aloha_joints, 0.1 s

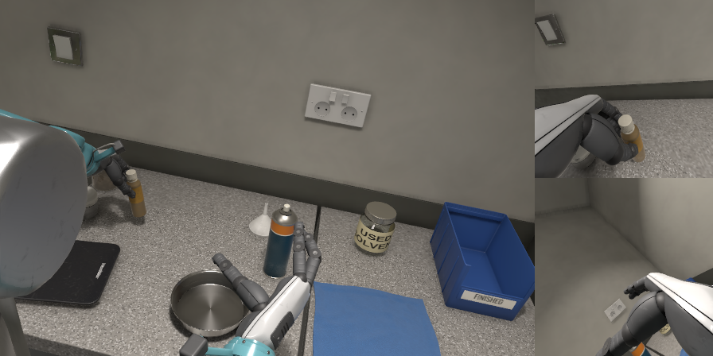R joints 44 22 -52 136 -21 -44 131, 452 45 278, 26 96 13, 90 -29 33, 96, tips 15 -12 123, 21 106 124, 4 106 125. L joints 48 113 -51 134 -137 57 -44, 430 496 108, 51 -17 -84, -31 -95 0, 23, tips 14 -27 124, 21 -67 126, 4 -63 125. Torso joints 246. Camera 157 -303 662, 55 66 -52, 81 -57 13
[0.831, 1.967, -0.898, 2.345, -2.396, 0.994, -0.770, 0.24, 0.014, -0.027, 0.124, 0.021, -0.067, 0.126, 0.004, -0.063, 0.125, 0.769, 0.386, -0.899, 2.375, -0.361, -0.766, 2.286, 1.00, 0.015, -0.012, 0.123, 0.021, 0.106, 0.124, 0.004, 0.106, 0.125, 0.246]

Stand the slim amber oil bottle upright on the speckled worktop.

[0.820, 1.917, -0.856, 2.344, -2.393, 1.053, -0.774, 0.09, 0.016, -0.039, 0.121, 0.020, -0.055, 0.123, 0.004, -0.062, 0.124, 0.769, 0.386, -0.899, 2.374, -0.361, -0.766, 2.286, 1.00, 0.015, -0.012, 0.123, 0.021, 0.106, 0.124, 0.004, 0.106, 0.125, 0.246]
